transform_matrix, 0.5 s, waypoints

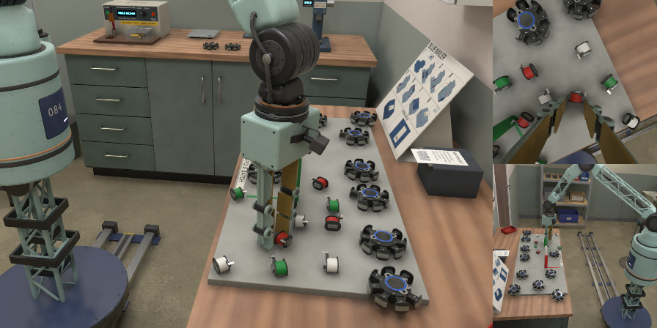R 783 -395 890, 0 0 -100, -56 -83 0, 43. Base. Camera 807 -1071 1384, -10 88 -46, 99 12 1
matrix: 0.826 -0.563 -0.004 0.783 -0.563 -0.826 0.002 -0.395 -0.004 0.000 -1.000 0.890; gripper: 0.043
base: 0.000 0.000 0.000

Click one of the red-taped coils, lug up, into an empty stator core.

matrix: 0.826 -0.563 -0.002 0.783 -0.563 -0.826 0.002 -0.395 -0.003 0.000 -1.000 0.888; gripper: 0.000
